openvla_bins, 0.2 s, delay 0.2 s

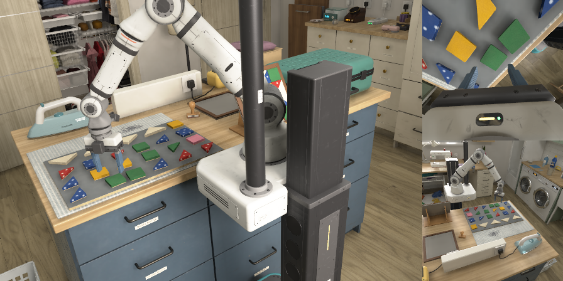R -332 91 1252, 9 89 44, 97 2 -25, 69. Base. Camera 683, -8 -89 -45

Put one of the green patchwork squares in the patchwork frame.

130 130 132 132 171 149 159 128 128 128
